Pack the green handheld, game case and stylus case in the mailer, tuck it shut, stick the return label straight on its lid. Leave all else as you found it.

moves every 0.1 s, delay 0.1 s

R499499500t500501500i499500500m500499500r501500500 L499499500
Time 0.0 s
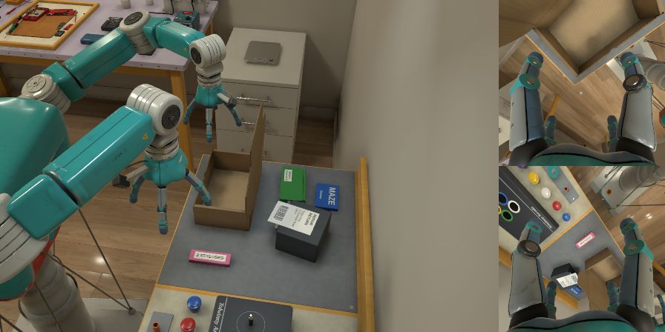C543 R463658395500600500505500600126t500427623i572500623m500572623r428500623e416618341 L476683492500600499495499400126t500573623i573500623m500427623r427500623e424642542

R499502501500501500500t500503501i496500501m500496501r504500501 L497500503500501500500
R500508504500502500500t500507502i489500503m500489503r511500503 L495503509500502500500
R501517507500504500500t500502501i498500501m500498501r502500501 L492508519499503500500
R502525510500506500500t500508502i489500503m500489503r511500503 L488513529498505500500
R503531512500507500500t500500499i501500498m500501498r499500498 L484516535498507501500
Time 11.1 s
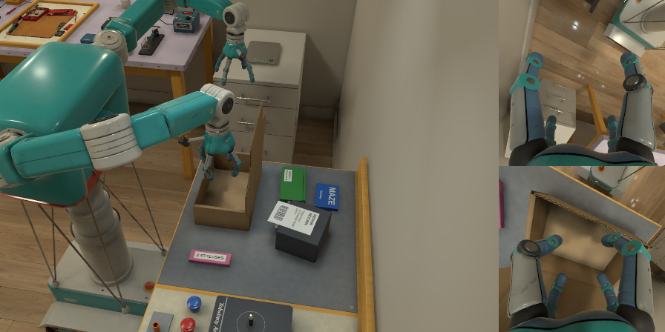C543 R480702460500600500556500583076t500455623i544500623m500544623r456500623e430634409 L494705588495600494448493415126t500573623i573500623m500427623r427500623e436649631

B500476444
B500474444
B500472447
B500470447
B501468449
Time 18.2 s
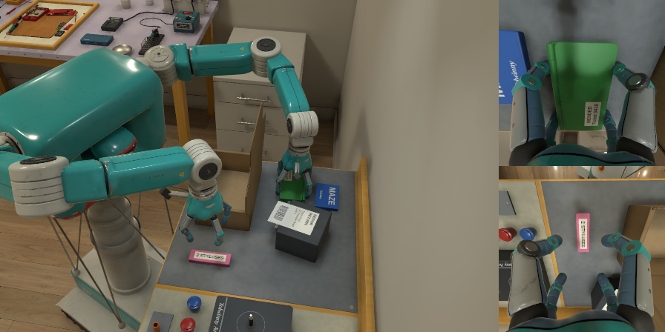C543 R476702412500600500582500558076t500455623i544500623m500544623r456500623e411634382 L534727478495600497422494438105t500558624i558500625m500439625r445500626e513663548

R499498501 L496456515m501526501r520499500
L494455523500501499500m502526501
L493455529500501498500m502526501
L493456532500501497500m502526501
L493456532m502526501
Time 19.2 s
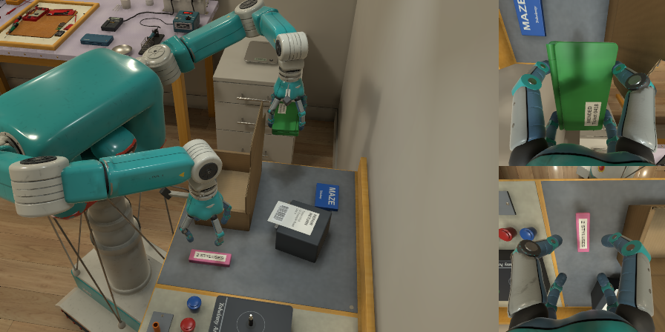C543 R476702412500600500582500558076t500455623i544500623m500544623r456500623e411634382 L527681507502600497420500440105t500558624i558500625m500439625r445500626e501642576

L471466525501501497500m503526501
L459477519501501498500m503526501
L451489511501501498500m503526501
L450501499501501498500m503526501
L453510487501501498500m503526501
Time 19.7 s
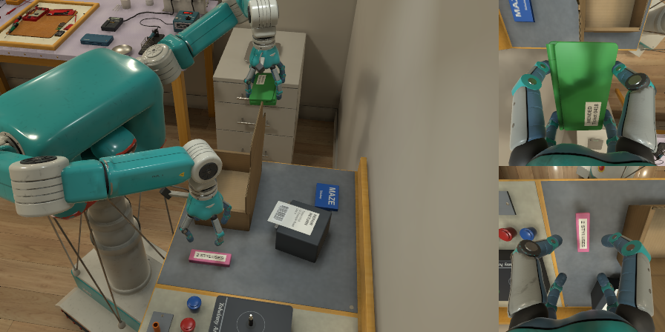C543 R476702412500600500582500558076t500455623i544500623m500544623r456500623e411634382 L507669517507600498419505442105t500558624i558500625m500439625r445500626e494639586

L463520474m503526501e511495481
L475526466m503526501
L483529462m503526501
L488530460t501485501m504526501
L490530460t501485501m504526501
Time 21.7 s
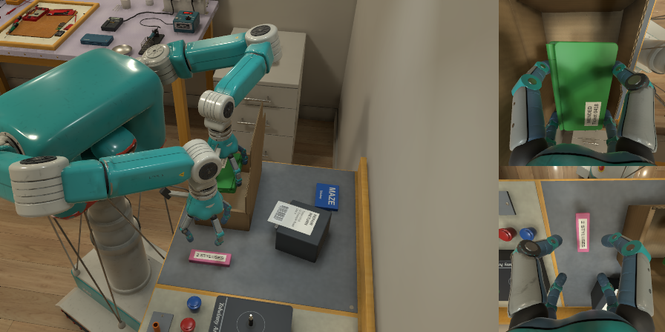C543 R476702412500600500582500558076t500455623i544500623m500544623r456500623e411634382 L486709469508600498419506442105t500558625i558500625m500439625r445500626e511650535

L499532501t501485501m505525501
L499528501t501485501m505525501r519500500
L499521501t501485501m505525501
L499514501t501485501m505525501
L499510501t501489501i480500501m503519501r514500500
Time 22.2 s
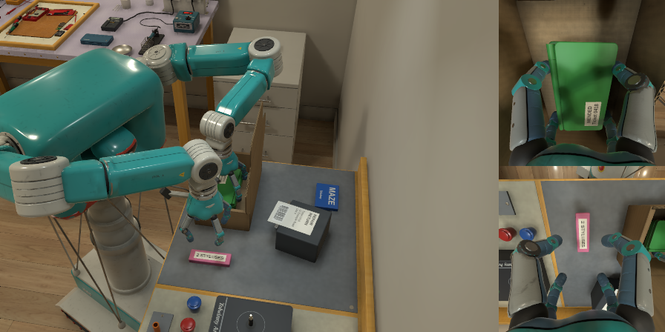C543 R476702412500600500582500558076t500455623i544500623m500544623r456500623e411634382 L486725469508600499419506442105t500558625i558500625m500439625r445500626e513658533

L499505501t500496501i493500501m501506501r505500501
Lt500501500i501500500m500499500r499500500
Lt500502500i502500500m500498500r498500500
Lt500503500i503500501m500497501r497500501
L499499500
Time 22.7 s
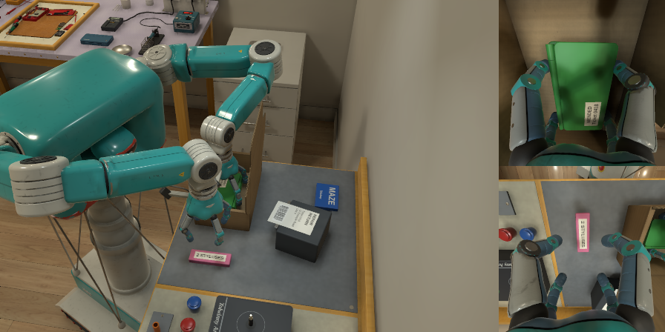C543 R476702412500600500582500558076t500455623i544500623m500544623r456500623e411634382 L486727469508600498419505442110t500560625i561500625m500437624r442500626e513659533

hold
Lr501500500
Lm500501500r503500500
hold
hold
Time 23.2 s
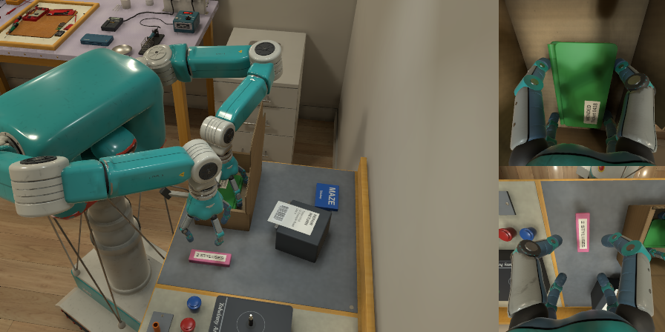C543 R476702412500600500582500558076t500455623i544500623m500544623r456500623e411634382 L486727469508600499419506442114t500562625i563500626m500435625r442500626e513659533

L499489501
L498480501
L492482502r501500499e497487497
L485489503t500503500i499500499m500501499r499500499
L482494504t500503499i500500498r495500498
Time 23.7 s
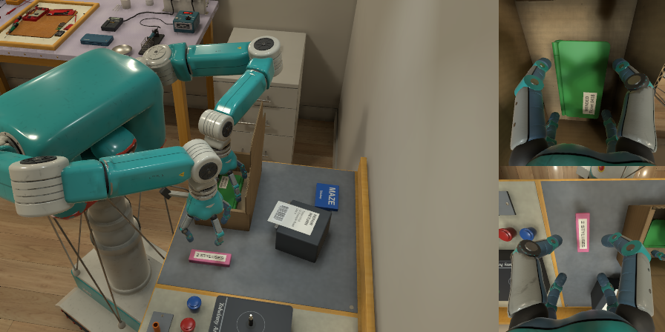C543 R476702412500600500582500558076t500455623i544500623m500544623r456500623e411634382 L483721469508600498419506442113t500562625i563500626m500436625r443500626e512655533

L483497504i501500498m500500499r494500498
L489498502t500502499m500499499r493500498
L495499501
Lr496500499
hold
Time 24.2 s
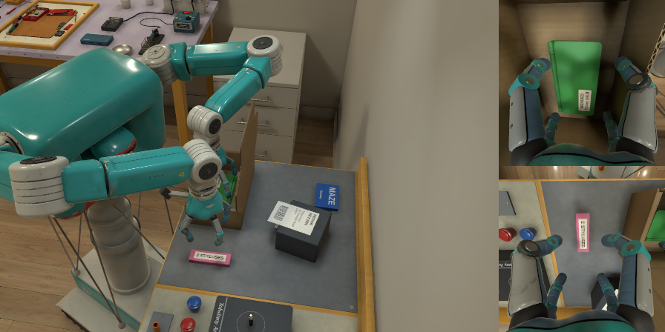C543 R476702412500600500582500558076t500455623i544500623m500544623r456500623e411634382 L478720470508600498419506442116t500565624i563500624m500436624r438500624e512655531

hold
hold
L503489500t500502500i502500500m500498500r496500500
L507478499
L507466502500500499500r498500500
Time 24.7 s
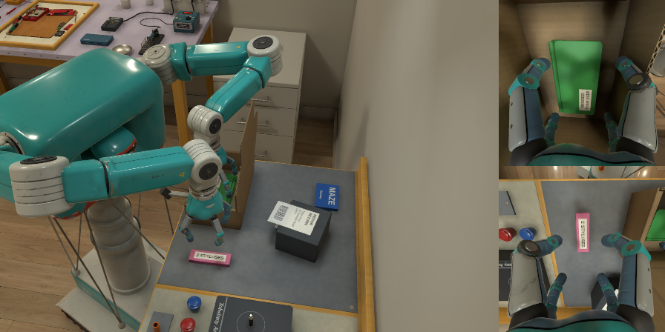C543 R476702412500600500582500558076t500455623i544500623m500544623r456500623e411634382 L479716470508600498419506442119t500567624i565500624m500434624r433500624e512652532

L506459509i502500500m500499500
L506459522i502500499
L507463534500500501500r500500499
L508466540
L508467541
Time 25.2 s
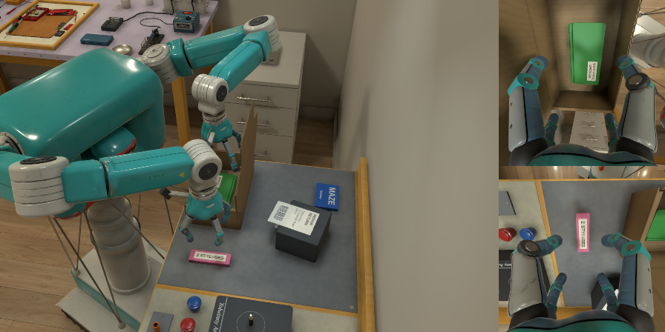C543 R476702412500600500582500558076t500455623i544500623m500544623r456500623e411634382 L483697481508600498419505442121t500568624i567500623m500433624r434500624e509642551

L508467541501500501500r499500500e485486550
L508468541
L508468541
L510468541
L516469538500500501500
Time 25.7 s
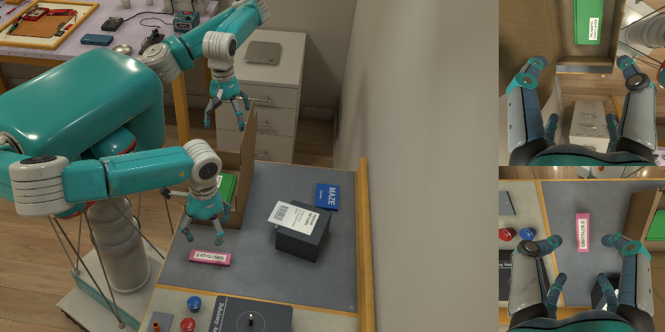C543 R476702412500600500582500558076t500455623i544500623m500544623r456500623e411634382 L488680504507600498418505443121t500568624i567500623m500433624r433500623e498637577

L524472534
L536479523501500501500
L546487512
L550498500
L549506491e512503485
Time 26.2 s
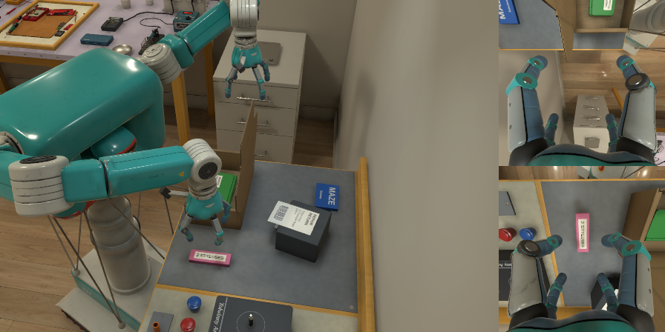C543 R476702412500600500582500558076t500455623i544500623m500544623r456500623e411634382 L506669518505600499418503443121t500568624i567500623m500433624r433500623e494639585

L545514482
L539520475500501499500
L533527470
L528530468
L524531467
